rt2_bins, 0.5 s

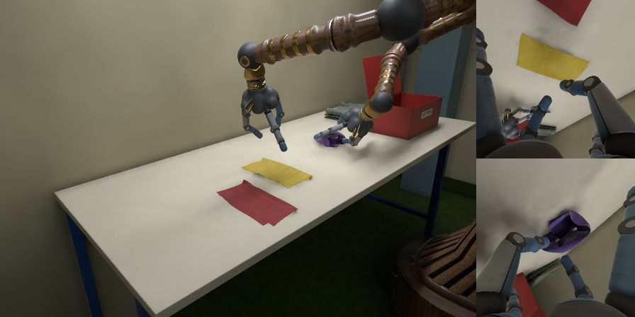R 560 206 58, 70 -29 -65, 60 -25 76, 40, tips 0 -30 178, 146 0 158, 0 29 179, -146 0 158. L 584 689 178, 9 -33 -94, 43 86 -26, 30, tips 0 25 179, 146 0 158, 0 -25 179, -146 0 158. Base. Camera -207 1549 533, 69 -63 -36, -68 -73 -4

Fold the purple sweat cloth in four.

0 137 124 120 128 128 128 202 128 128 128 128 128 128 128 128 128 128 128 128 128 128 128 128 128 128 216 128 128 128 128 128 128 128 128 128 128 128 128 128 128 128
